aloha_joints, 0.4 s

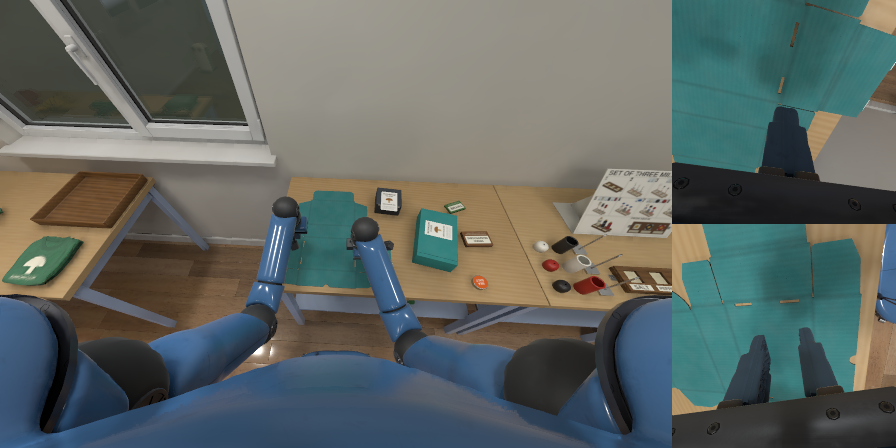R joints -20 7 105 -4 -101 -71, 493 -79 149, 21 0 -98, -98 0 -21, 30. L joints -9 16 93 -2 -97 8, 568 151 149, 20 0 -98, 0 100 0, 0. Torso joints 825. Base. Head 0 55. Camera 104 2 890, 57 0 -82, 0 -100 0
[-0.148, 0.274, 1.629, -0.030, -1.698, 0.141, 0.00, -0.355, 0.124, 1.830, -0.075, -1.755, -1.238, 0.32, 0.825, 0.000, 0.000, 0.000, 0.001, 0.962]

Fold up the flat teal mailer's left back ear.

[-0.152, 0.272, 1.632, -0.032, -1.700, 0.144, 0.00, -0.352, 0.120, 1.835, -0.073, -1.755, -1.240, 0.32, 0.825, 0.036, 0.063, -0.031, 0.001, 0.961]
